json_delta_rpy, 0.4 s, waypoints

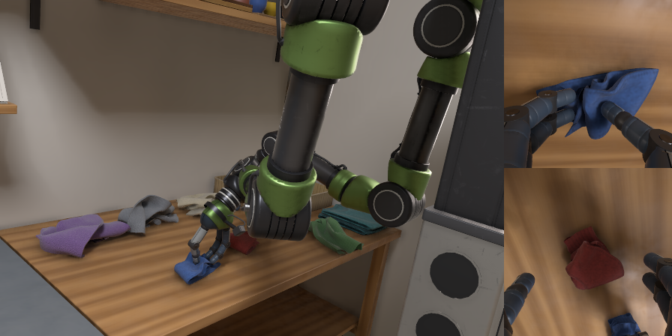R 526 -215 99, 0 0 -100, -99 14 0, 116, tips 0 -67 145, 12 67 147, -12 67 147. L 473 7 40, 15 10 -98, 4 99 11, 27, tips 0 23 146, 12 -21 147, -12 -21 146. Base. Camera -266 745 533, 63 -74 -23, -74 -66 13

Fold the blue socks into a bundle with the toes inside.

{"right": {"position": {"x": 0.1, "y": 0.0, "z": 0.0}, "thumb": {"thumb_x": 0.0, "thumb_y": 0.8, "thumb_z": 0.1}, "index": {"index_x": 0.0, "index_y": -0.1, "index_z": 0.1}, "middle": {"middle_x": 0.0, "middle_y": -0.1, "middle_z": 0.1}}, "left": {"position": {"x": 1.8, "y": 2.6, "z": 24.7}, "rotation": {"roll": -3.8, "pitch": -0.7, "yaw": -8.3}, "grip": 0.29, "thumb": {"thumb_x": 0.0, "thumb_y": 5.5, "thumb_z": 0.0}, "index": {"index_x": 0.0, "index_y": -5.8, "index_z": 0.1}, "middle": {"middle_x": 0.0, "middle_y": -5.7, "middle_z": 0.0}}}
